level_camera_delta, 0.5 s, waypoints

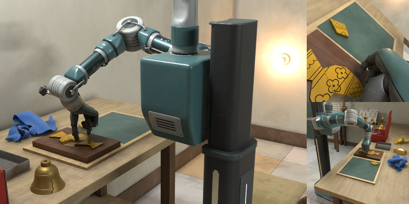R -252 517 1337, -1 100 1, 47 -1 88, 32, tips 15 14 124, 15 80 126, 7 43 74, -10 40 66, -21 39 59. Base. Camera 571, 0 29 96, 100 1 0

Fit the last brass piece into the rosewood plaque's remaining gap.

R493468580499526500501t500499500i500501500m500500499r500500500l501500500
